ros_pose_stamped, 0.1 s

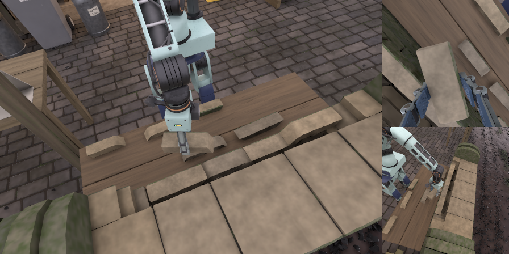R 543 -137 316, 0 0 -100, -91 42 0, 59. Base. Camera 918 -203 919, -57 13 -81, 36 93 -10
pose: {position: {x: 0.5431, y: -0.1373, z: 0.3165}, orientation: {x: -0.538, y: 0.843, z: 0.001, w: 0.000}}
gripper: {position: 0.0594}
base: {forward: 0.0000, left: 0.0000, turn_left: 0.000}

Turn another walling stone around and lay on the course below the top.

pose: {position: {x: 0.5663, y: -0.1855, z: 0.3345}, orientation: {x: -0.620, y: 0.785, z: -0.004, w: 0.003}}
gripper: {position: 0.0446}
base: {forward: 0.0001, left: 0.0000, turn_left: 0.000}
